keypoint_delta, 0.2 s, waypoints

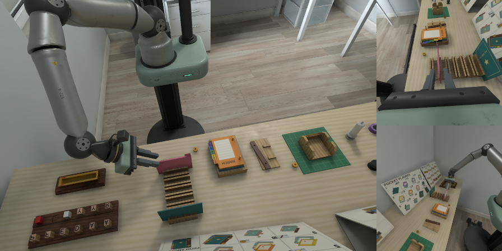R -155 609 347, 74 66 13, 17 0 -99, 20. Base. Camera 717, -6 78 62, 100 8 0

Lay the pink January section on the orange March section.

R510509502500500500500500500 B500500500
